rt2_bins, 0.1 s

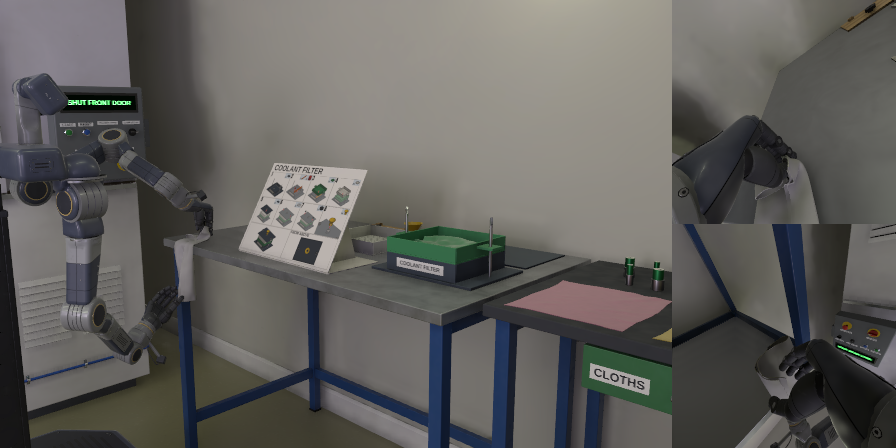R 433 -36 697, 65 -35 67, 47 88 0, 41, tips 15 19 124, 21 75 125, 4 75 125, -13 75 122, -27 77 109. L 561 -10 889, 23 7 -97, -91 -35 -24, 0, tips 17 -36 124, 25 -47 124, 5 -44 125, -13 -47 122, -27 -49 110. Base. Camera -495 -1821 1270, 66 73 -17, 74 -67 -1

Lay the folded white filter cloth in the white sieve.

0 131 126 129 128 128 128 147 128 128 128 128 128 128 128 128 128 128 128 128 128 128 128 128 128 128 128 128 128 255 128 128 128 128 128 128 128 128 128 128 128 128 128 128 128 128 128 128
